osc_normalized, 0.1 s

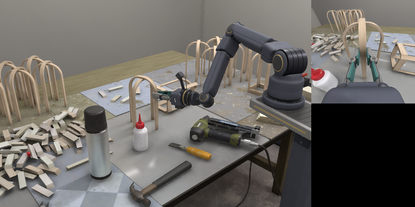R 555 235 177, 87 47 -14, 47 -88 0, 17. Camera -546 820 736, 80 -42 -44, -47 -88 -1

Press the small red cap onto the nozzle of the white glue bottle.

[0.000, 0.000, 0.000, 0.000, 0.000, 0.000, 1.00]
